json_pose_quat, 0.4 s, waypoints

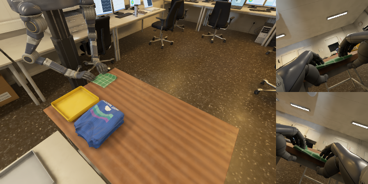R 336 -48 798, 76 40 -52, 56 0 83, 36, tips 15 21 124, 21 72 125, 4 71 125, -13 72 122, -28 76 109. L 335 49 797, 76 -38 -52, -56 -1 -83, 36, tips 15 -21 124, 21 -72 125, 4 -72 125, -13 -72 122, -28 -74 109. Base. Camera 1228 -529 1514, -46 57 -68, 77 64 1
{"right": {"position": [0.336, -0.048, 0.798], "rotation": [0.197, 0.544, 0.681, 0.450], "gripper": 0.036, "thumb": [0.015, 0.021, 0.124], "index": [0.021, 0.072, 0.125], "middle": [0.004, 0.071, 0.125], "ring": [-0.013, 0.072, 0.122], "little": [-0.028, 0.076, 0.109]}, "left": {"position": [0.335, 0.049, 0.797], "rotation": [0.201, -0.551, 0.675, -0.447], "gripper": 0.036, "thumb": [0.015, -0.021, 0.124], "index": [0.021, -0.072, 0.125], "middle": [0.004, -0.072, 0.125], "ring": [-0.013, -0.072, 0.122], "little": [-0.028, -0.074, 0.109]}, "base": [0.000, 0.000, 0.000]}

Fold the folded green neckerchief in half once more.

{"right": {"position": [0.339, -0.048, 0.802], "rotation": [0.208, 0.536, 0.677, 0.459], "gripper": 0.024, "thumb": [0.015, 0.027, 0.124], "index": [0.021, 0.065, 0.125], "middle": [0.004, 0.065, 0.125], "ring": [-0.013, 0.065, 0.122], "little": [-0.028, 0.067, 0.109]}, "left": {"position": [0.339, 0.049, 0.801], "rotation": [0.212, -0.544, 0.671, -0.457], "gripper": 0.025, "thumb": [0.015, -0.027, 0.124], "index": [0.021, -0.065, 0.125], "middle": [0.004, -0.067, 0.125], "ring": [-0.013, -0.065, 0.122], "little": [-0.028, -0.067, 0.109]}}
